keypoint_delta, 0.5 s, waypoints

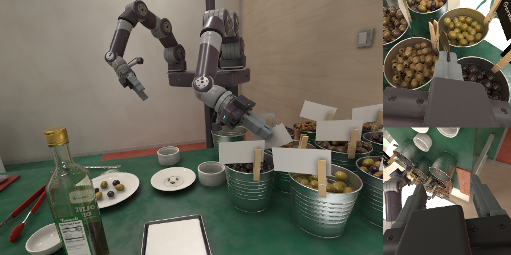R -223 106 920, 60 68 -42, -7 57 82, 72. L 185 187 525, 68 52 -51, -69 23 -69, 3. Camera 376, -2 29 96, 100 7 0

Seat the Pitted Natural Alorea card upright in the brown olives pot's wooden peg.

R500500500 L527418461480551544473555540
